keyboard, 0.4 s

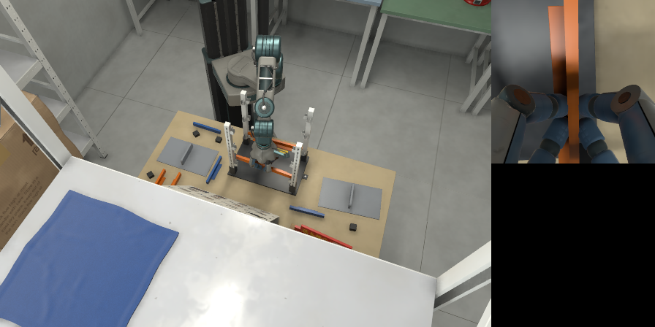R 20 1364 842, 0 100 1, -94 0 -33, 14, tips 0 -16 157, 17 0 157, 0 17 157, -16 0 157. Base. Camera 1481, -4 85 53, 100 4 0

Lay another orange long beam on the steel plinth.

> a5 f2 s7 q4 x14
